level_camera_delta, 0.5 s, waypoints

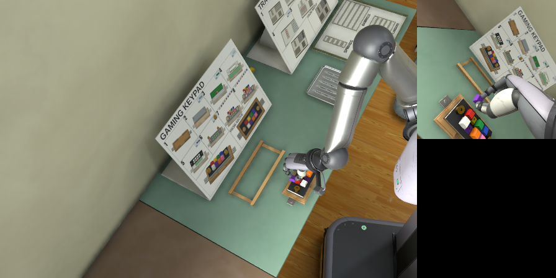R 131 1214 602, 0 100 0, -87 0 49, 3, tips 13 28 104, 13 50 105, 6 37 53, -9 36 47. Base. Camera 1312, -9 85 52, 99 10 0

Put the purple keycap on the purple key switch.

R501500500500500500497t500507498i501492497m500500500r500499501 B462435503
